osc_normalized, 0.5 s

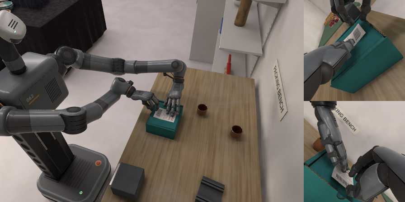R 552 249 107, 55 -11 -83, 84 6 54, 17, tips 17 30 123, 25 63 125, 6 63 124, -13 40 66. L 641 354 50, 16 -11 -98, -6 99 -12, 29, tips 57 -103 74, 33 -143 96, 6 -154 101, -22 -144 97. Base. Camera 803 -456 941, -24 65 -72, 94 34 0

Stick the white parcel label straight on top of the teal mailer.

[-0.011, -0.017, 0.009, 0.000, 0.000, 0.000, 0.37, 0.001, -0.051, 0.000, 0.005, 0.060, 0.000, 0.000, 0.059, 0.000, 0.000, 0.000, 0.000, 0.002, 0.000, 0.030, 0.000, 0.000, 0.000, 0.73, 0.000, 0.000, 0.000, 0.000, 0.000, 0.000, 0.000, 0.000, 0.000, 0.000, 0.000, 0.000, 0.000, 0.000, 0.000]
